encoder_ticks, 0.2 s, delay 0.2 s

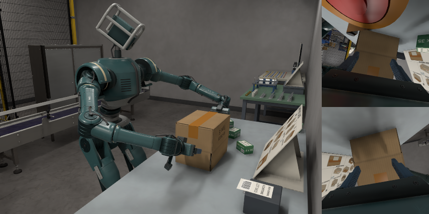R joints 60 44 -78 75 -38 57 89, 515 -109 119, -1 91 -41, -100 -1 0, 90. L joints 59 58 -75 63 -34 77 76, 496 296 117, 3 -89 -45, 100 3 0, 90. Torso joints 380. Base. Camera 922 -1016 577, -50 82 -26, 85 52 0
2733,2550,1166,2901,1610,2695,3060,90,2718,2712,1192,2768,1666,2923,2915,90,380,0,0,2048

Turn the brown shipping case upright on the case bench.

2733,2549,1166,2900,1611,2696,3060,90,2720,2662,1199,2744,1675,2919,2917,90,380,0,0,2048
